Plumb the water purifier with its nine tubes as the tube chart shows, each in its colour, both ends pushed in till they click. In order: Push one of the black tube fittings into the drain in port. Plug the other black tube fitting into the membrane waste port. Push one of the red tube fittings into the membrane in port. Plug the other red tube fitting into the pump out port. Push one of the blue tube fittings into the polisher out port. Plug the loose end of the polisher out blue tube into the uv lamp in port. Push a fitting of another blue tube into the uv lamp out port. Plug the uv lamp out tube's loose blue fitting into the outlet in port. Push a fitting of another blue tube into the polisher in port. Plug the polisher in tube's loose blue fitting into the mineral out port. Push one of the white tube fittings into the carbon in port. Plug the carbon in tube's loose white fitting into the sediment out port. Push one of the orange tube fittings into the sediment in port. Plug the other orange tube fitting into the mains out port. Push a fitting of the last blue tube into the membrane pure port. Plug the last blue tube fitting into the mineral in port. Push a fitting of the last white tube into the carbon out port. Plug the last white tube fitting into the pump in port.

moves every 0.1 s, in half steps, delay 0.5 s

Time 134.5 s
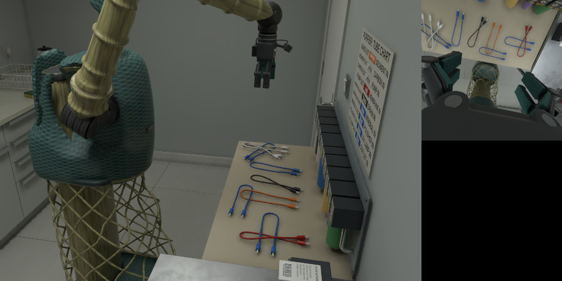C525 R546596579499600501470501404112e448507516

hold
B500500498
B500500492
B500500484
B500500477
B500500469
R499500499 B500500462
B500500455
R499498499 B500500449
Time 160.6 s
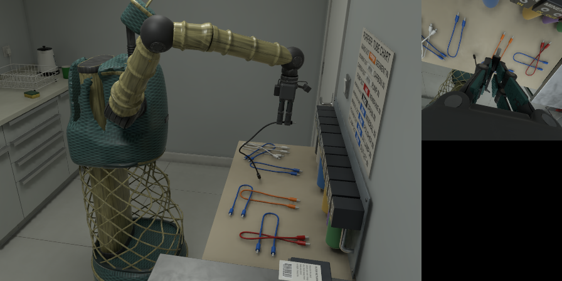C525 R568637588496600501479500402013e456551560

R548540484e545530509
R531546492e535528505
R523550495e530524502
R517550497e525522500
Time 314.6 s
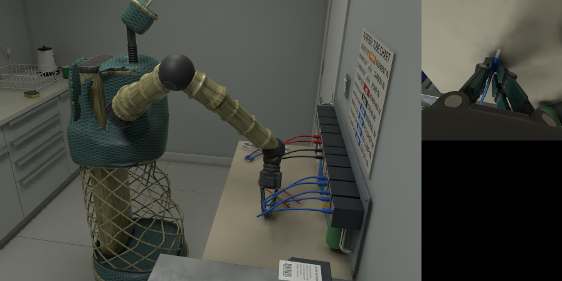C525 R552710548490591460597500477013e471578544

R510422504513542496500e470486490
R514418503516550493500e472488491
R514420503517554492500e470488490
R516416504516554490500e470486493
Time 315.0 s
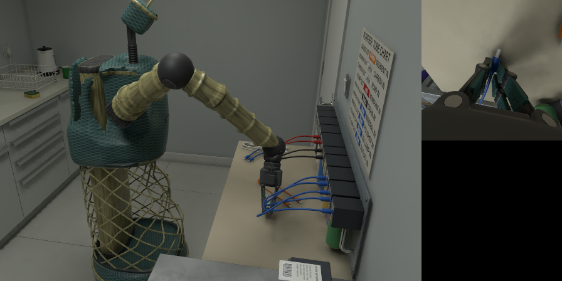C525 R552707548490591460597500477013e470577545

R518414504513552487500e470484495
R518416504511552486500e468482495
R516418504511554486500e466480497
R518420504510554485500e469478500
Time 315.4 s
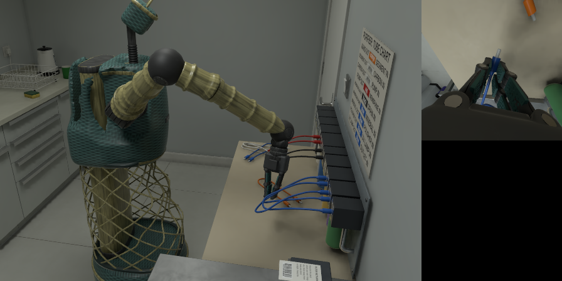C525 R555688549484596476583500444013e461572542

R524422505509552483500
R535432505507552482500
R548444503504552482500
R562462504502552482500
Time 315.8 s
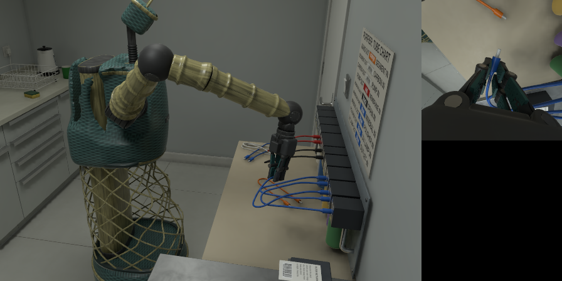C525 R558669550487599492553500415013e454568541

R571478504500552480500e528488529
R566500502497544483500e535496524
R557520501499532487500
R542542498499516493500
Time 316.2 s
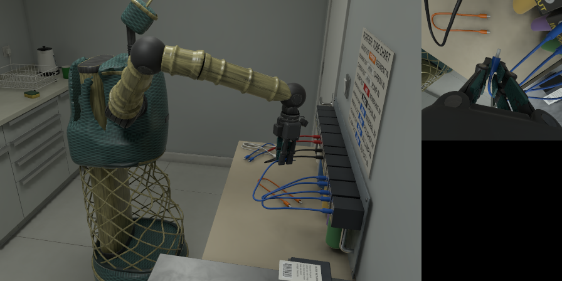C525 R565655551497600500520500402013e451564542

R530554496
R520556497499500499500
R513546499
R507526502
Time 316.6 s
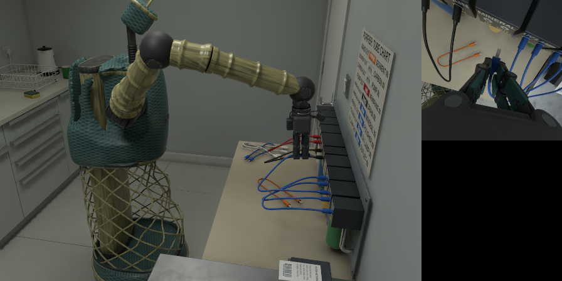C525 R579652551509600499485500401013e457561548

hold
hold
R499498501
hold
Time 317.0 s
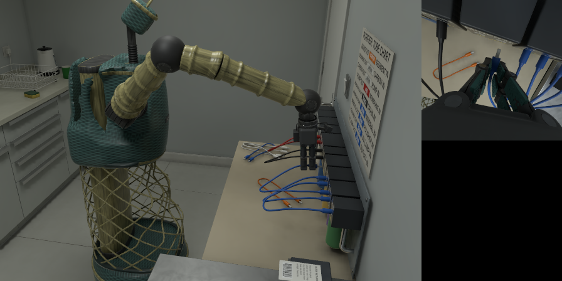C525 R586665550511599498480500402013e466566550

hold
R504500499
R511500497
R514498497
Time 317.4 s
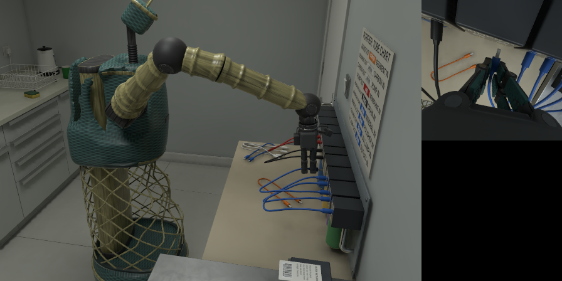C525 R586666550511599498480500402013e466566550

R513498499
R510498499
R513498499
R518500496e513512499
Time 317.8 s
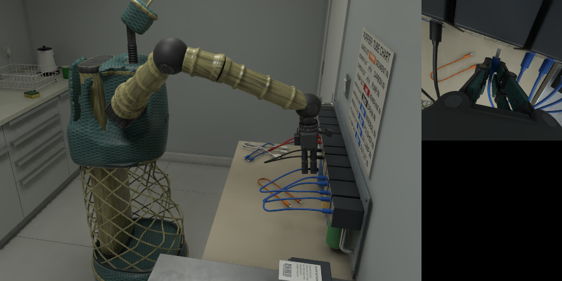C525 R587666550511599498480500402013e467567551

R524500496
R528500495
R534500495
R528500495
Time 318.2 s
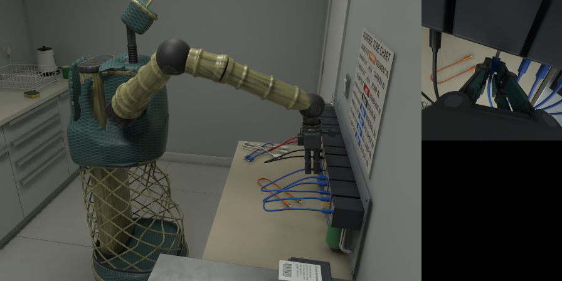C525 R590666549511599498480500402013e470568551

R524500493
R510500499
R496500501
R494500503
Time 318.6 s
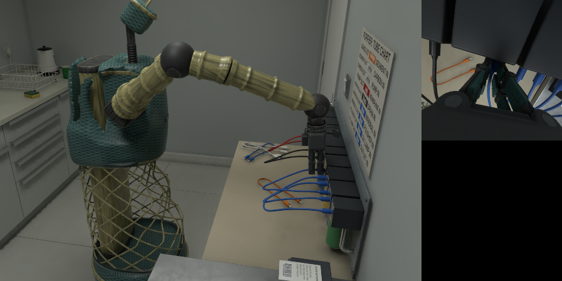C525 R592666549509600498480500402013e473570552

R493500501
hold
hold
R500498503500500500500 B500500500
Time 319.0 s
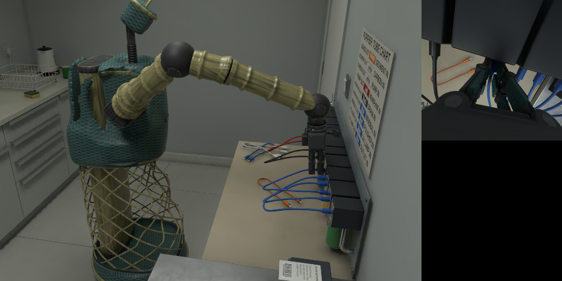C525 R592666549510599498480500402013e473570552

hold
hold
hold
hold
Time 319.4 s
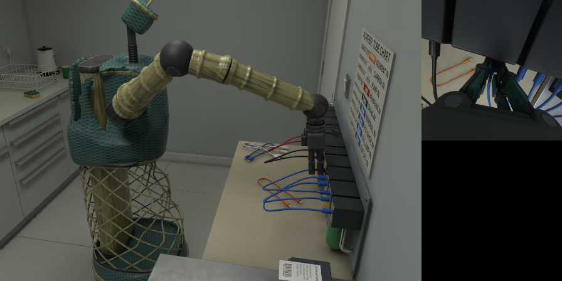C525 R592666549511599497480500402013e471568552

hold
hold
hold
R499498501500500500516
